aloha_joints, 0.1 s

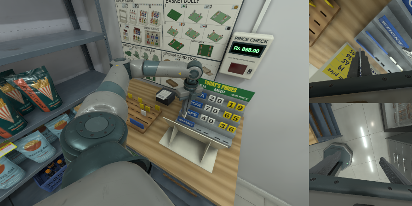R joints -14 130 20 118 -55 74 -145, 458 -391 351, 0 0 -100, 0 -100 0, 128. L joints 75 67 -74 115 -94 94 125, 516 397 141, 0 0 -100, 98 -21 0, 5. Torso joints 764. Base. Head 57 41. Camera 100 72 638, 41 64 -65, 84 -54 0
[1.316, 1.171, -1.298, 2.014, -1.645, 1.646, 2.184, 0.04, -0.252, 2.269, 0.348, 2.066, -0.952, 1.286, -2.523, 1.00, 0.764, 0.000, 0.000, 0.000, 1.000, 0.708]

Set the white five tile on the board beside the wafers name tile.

[1.323, 1.074, -1.295, 1.976, -1.655, 1.670, 2.459, 0.00, -0.252, 2.269, 0.348, 2.066, -0.952, 1.286, -2.524, 1.00, 0.764, 0.000, 0.000, 0.000, 1.000, 0.708]
